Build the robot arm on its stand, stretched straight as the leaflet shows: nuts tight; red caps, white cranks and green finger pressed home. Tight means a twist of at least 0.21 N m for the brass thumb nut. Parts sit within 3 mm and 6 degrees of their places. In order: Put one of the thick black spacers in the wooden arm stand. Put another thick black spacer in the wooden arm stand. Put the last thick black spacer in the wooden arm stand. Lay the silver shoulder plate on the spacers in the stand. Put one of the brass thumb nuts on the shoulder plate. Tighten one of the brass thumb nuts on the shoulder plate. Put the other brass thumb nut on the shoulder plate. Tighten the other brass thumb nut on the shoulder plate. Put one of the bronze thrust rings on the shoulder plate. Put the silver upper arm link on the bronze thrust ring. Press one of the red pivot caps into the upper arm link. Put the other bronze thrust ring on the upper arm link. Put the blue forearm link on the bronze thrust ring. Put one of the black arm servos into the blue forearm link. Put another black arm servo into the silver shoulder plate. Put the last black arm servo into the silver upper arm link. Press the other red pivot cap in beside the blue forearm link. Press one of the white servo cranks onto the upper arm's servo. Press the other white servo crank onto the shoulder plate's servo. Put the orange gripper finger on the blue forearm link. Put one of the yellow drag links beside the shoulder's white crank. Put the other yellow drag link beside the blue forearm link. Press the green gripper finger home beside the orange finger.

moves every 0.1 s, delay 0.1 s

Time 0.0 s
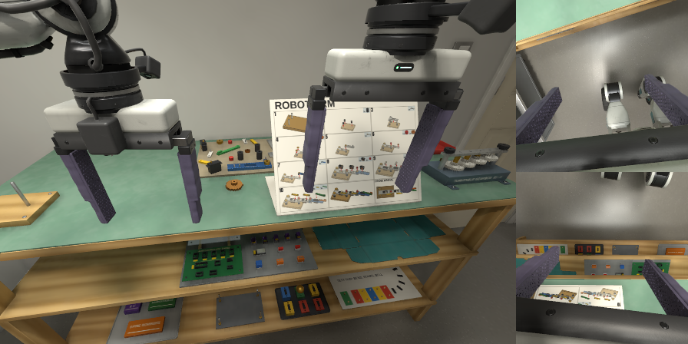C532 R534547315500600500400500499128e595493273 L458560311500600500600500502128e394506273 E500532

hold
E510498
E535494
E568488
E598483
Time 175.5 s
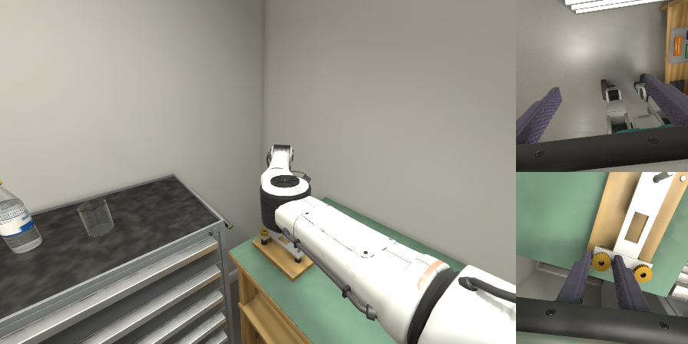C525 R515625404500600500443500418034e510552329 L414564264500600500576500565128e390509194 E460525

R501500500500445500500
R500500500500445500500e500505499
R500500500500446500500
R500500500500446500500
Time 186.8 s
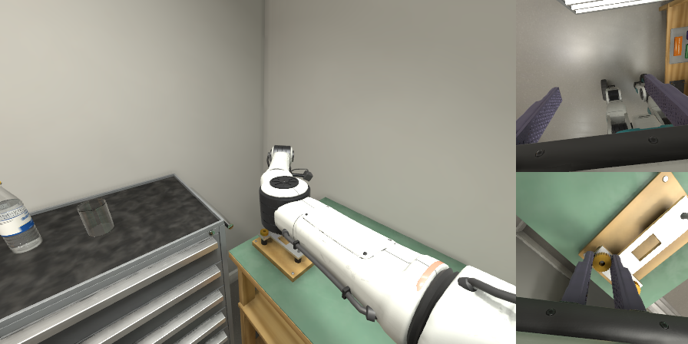C525 R515626404500600500469500405027e510553329 L414564264500600500576500565128e390509194 E460525

R499500499499519500500
R499500500499505500500
hold
hold
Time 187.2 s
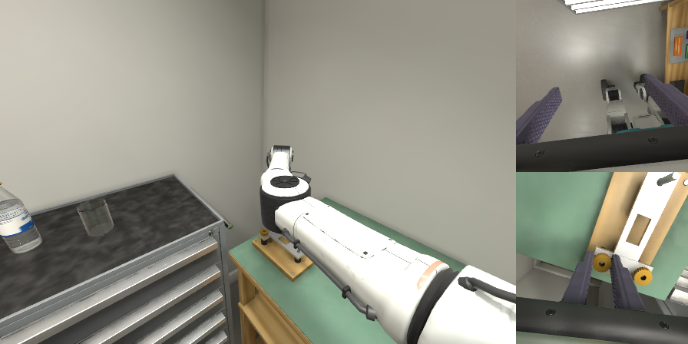C525 R515626404501600500438500422026e510553329 L414564264500600500576500565128e390509194 E460525

R499500500500509501500
R499500500500515501500
R500500500500511500500
R500500499500505500500
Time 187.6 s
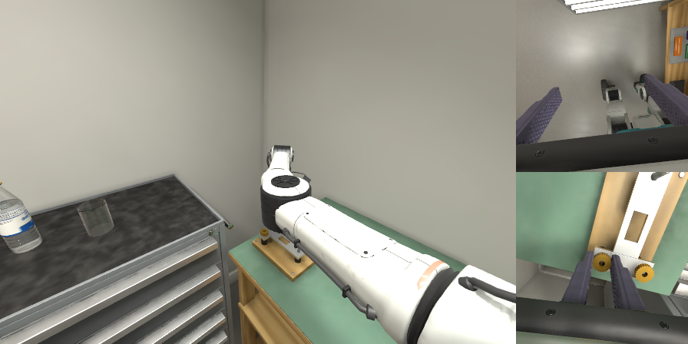C525 R515626404500600500430500428027e510553330 L414564264500600500576500565128e390509194 E460525

hold
hold
R500500499500509500500
R500500499500515500500
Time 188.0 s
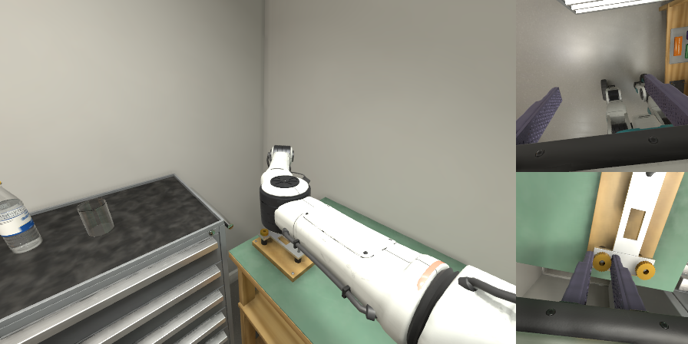C525 R515626404500600500428500431026e510553329 L414564264500600500576500565128e390509194 E460525

R500500499500511500500
R500500499500505500500
hold
hold
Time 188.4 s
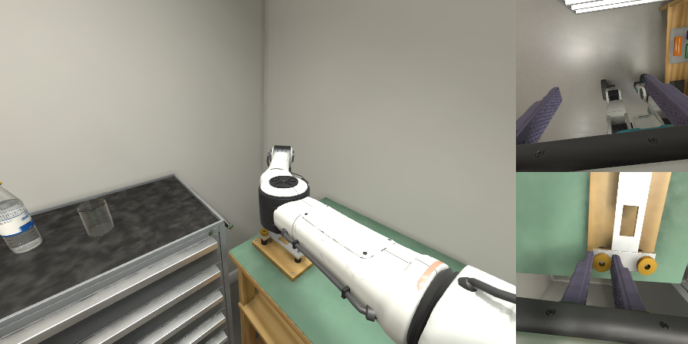C525 R516626404500600501419500442027e510553329 L414564264500600500576500565128e390509194 E460525

R499500500499508500500
R499500500499515500500
R500500500500511500500
hold
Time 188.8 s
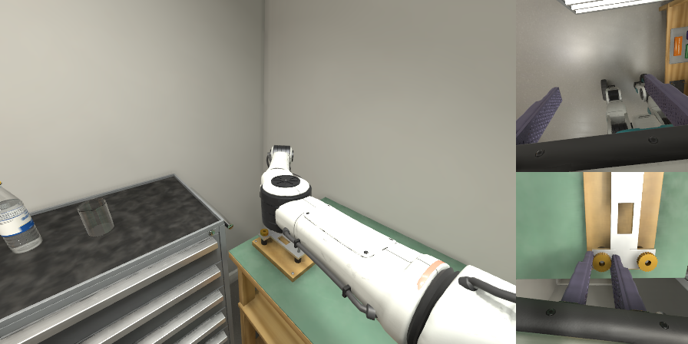C525 R515626404500600500413500451027e511552330 L414564264500600500576500565128e390509194 E460525

hold
R500500500500508500500
R500500500500515500500
R500500500500511500500
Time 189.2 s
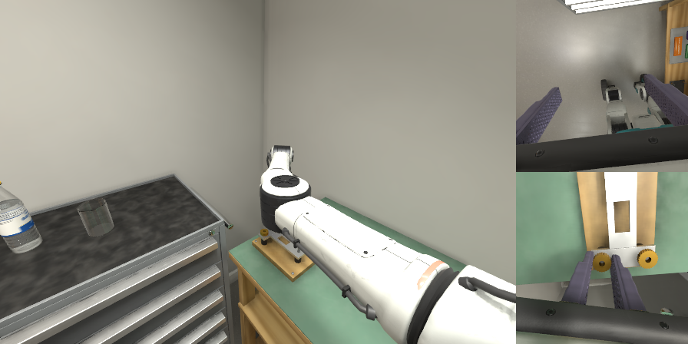C525 R515626404500600500409500458027e510552329 L414564264500600500576500565128e390509194 E460525

hold
hold
R500500499500505500500
R500500499500508500500
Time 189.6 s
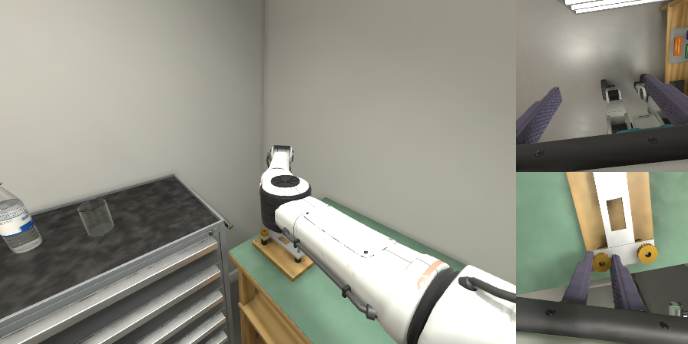C525 R515626404500600500406500466026e510552329 L414564264500600500576500565128e390509194 E460525

R499500500500506500500
hold
hold
R500500500500501500511
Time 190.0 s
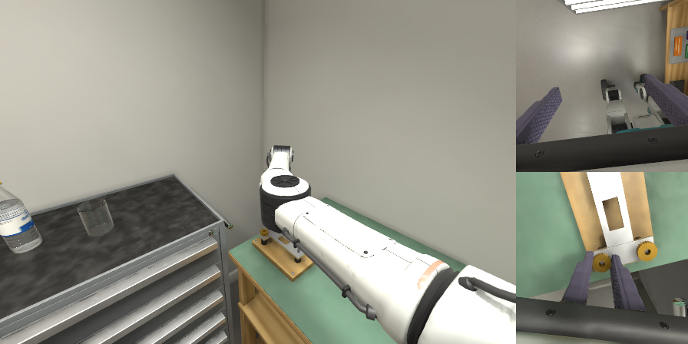C525 R515626404500600500404500473026e510552329 L414564264500600500576500565128e390509194 E460525

hold
hold
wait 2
R500500500500501500500
R500499500
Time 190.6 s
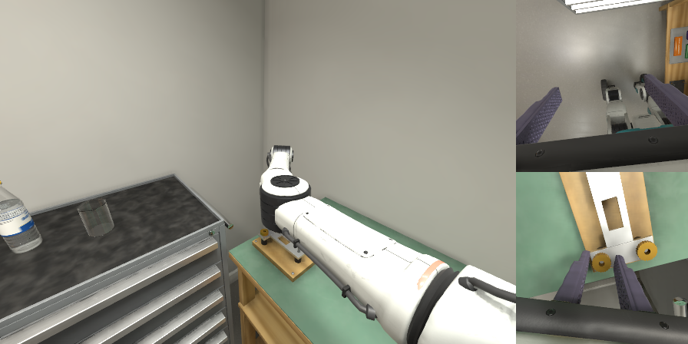C525 R515626404500600500404500473037e510552329 L414564264500600500576500565128e390509194 E460525

R500493500
R502485498500499500500
R515481491500496500500
R530480483500492500500e484495490
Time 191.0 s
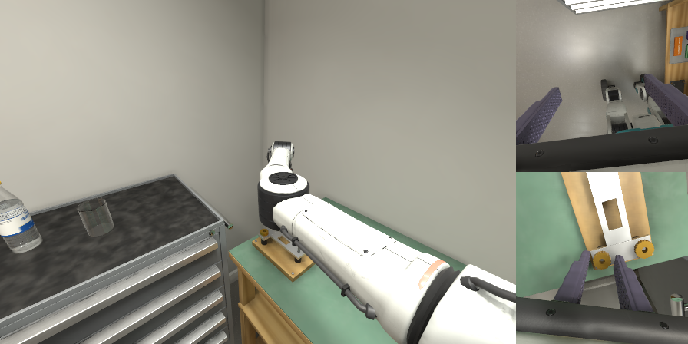C525 R516622403500600500404500472037e509551329 L414564264500600500576500565128e390509194 E460525

R543487474500489500500
R551496469500486500500
R554502467499485499500
R555504466499485499500
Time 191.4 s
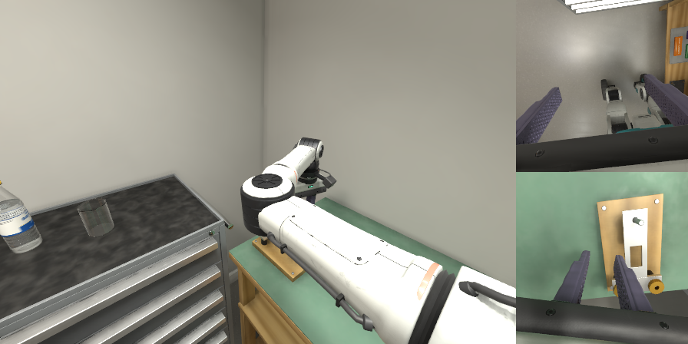C525 R536617392499600501410500456037e503550325 L414564264500600500576500565128e390509195 E460525

R555504466499485499500
R555504467499485499500
R555504467499485499500
R555504467499486500500
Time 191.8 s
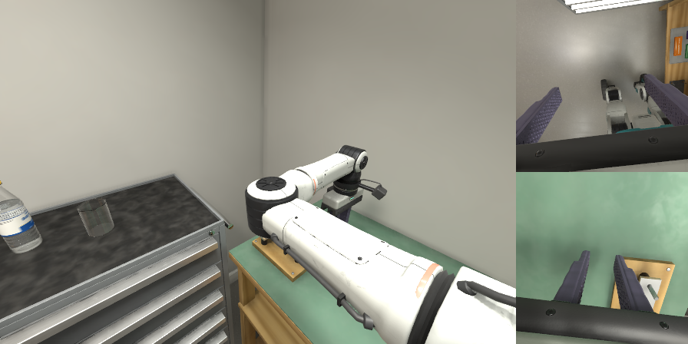C525 R560619378500600501423500436037e504552326 L414564265500600500576500565128e390509195 E460525

R555503467499486500500
R555503467499485499500e527510513
R555503467500485499500
R555503467500485499500
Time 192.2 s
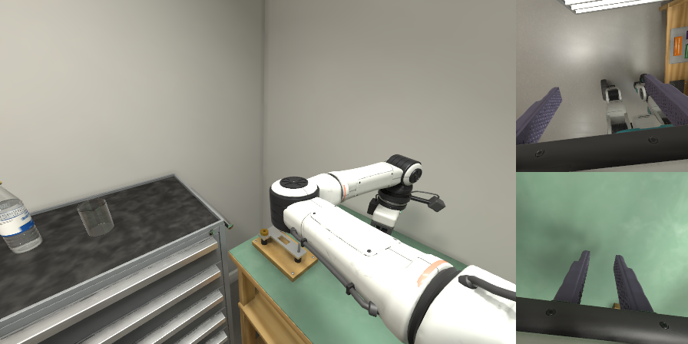C525 R584620364500600500439500421037e515554332 L414564264500600500576500565128e390509194 E460525

R554503467500485499500
R554503467499485500500
R554503467499485500500
R554503467500485499500e549508504
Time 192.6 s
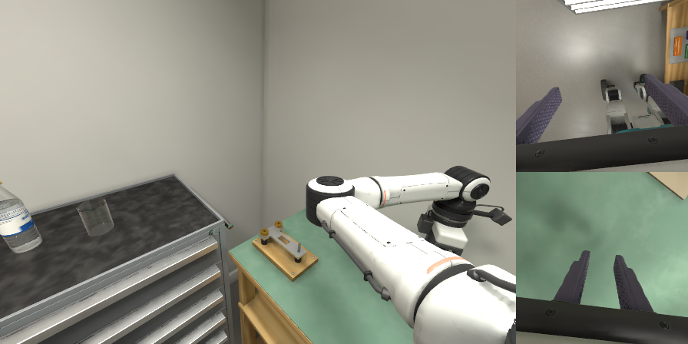C525 R609621350499600500458499409037e532557337 L414564264500600500576500565128e390509194 E460525

R554503467501485499500e550508501
R554503468500485499500e553505497
R554503468500485499500e553502494
R553503468500486499500e552500490
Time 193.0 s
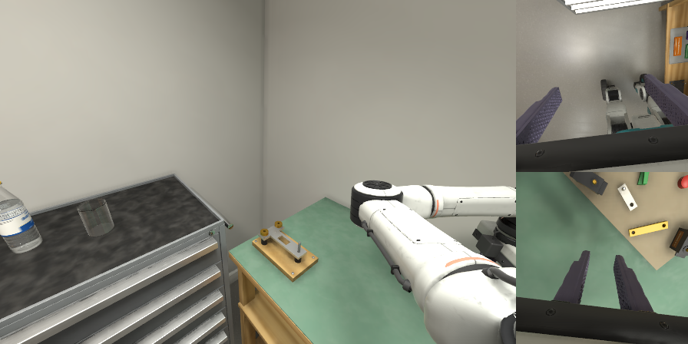C525 R633623336499600500480500402037e555559339 L414564264500600500576500565128e390509194 E460525

R548504471500487499500e547499488
R541506475500489499500
R532509481500491499500
R523511487500494499500
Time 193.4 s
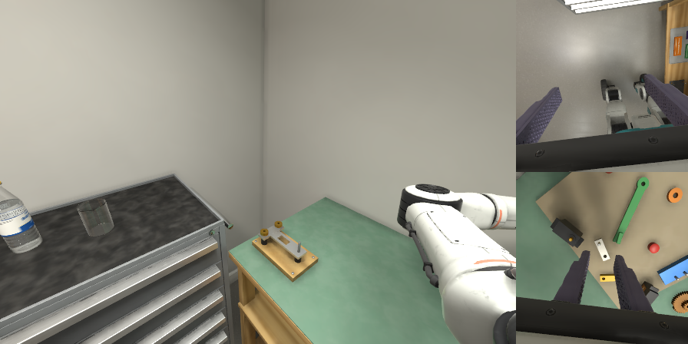C525 R653625324499600500498500400037e577558334 L414564264500600500576500565128e390509194 E460525

R513511492500497499500
R505509497
R502505499
R500501500500500500500
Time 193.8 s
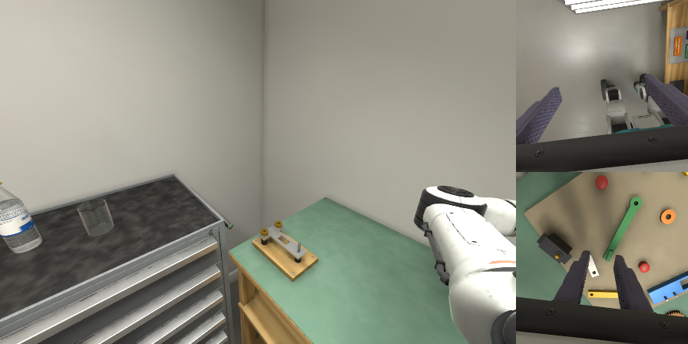C525 R658629321500600500503500400037e583558331 L414564264500600500576500565128e390509194 E460525

hold
R500500500
B499500500
B491500500
B476500500
